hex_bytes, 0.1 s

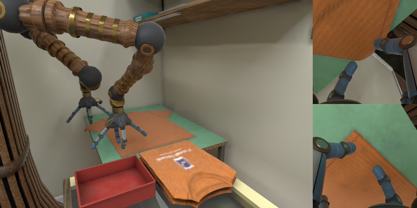R -209 500 976, 0 100 1, -46 0 89, 55, tips 0 -37 179, 146 0 158, 0 37 179, -146 0 157. L -498 499 1349, 0 100 0, 43 0 -90, 54, tips 0 37 179, 146 0 158, 0 -37 179, -146 0 157. Base. Camera 1377, -1 28 96, 100 3 0

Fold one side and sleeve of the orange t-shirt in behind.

80280C84A80C7FD7F1B868008008008008008008008008008008008007FF80284A800800800B8D800800800800800800800800800800800800800800800
